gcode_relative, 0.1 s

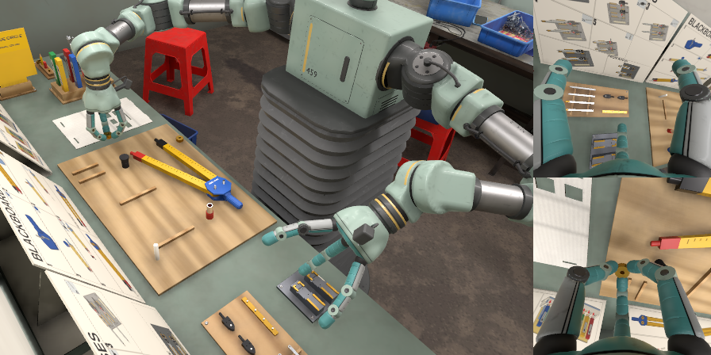R 509 -382 872, 0 0 -100, 25 97 0, 16, tips 0 -15 146, 14 8 146, -14 8 146. L 517 340 1039, 78 -25 -57, 32 -63 71, 142, tips 0 82 147, 71 -41 147, -71 -41 147. Base. Camera 855 556 1586, -54 -51 -67, -74 66 10

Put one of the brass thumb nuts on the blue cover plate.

T1 G91 G1 X-4.9 Y12.0 Z-0.1 A0.0 B0.0 C9.2 S1.4
